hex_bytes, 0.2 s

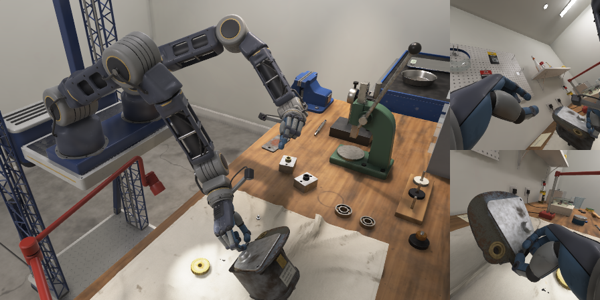R 44 629 574, 60 71 -37, -36 -18 -92, 6, tips 15 26 90, 15 53 92, 6 36 62, -8 34 55. L 144 471 774, -34 41 -84, -15 86 48, 6, tips 13 -26 104, 13 -53 105, 5 -36 62, -8 -34 55. Camera 704, -1 54 84, 100 1 0

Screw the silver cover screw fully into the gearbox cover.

8038078057E8805325EBB800800800800800800800800800800800800800800800800800800EAA800800800800800800800800800800800800
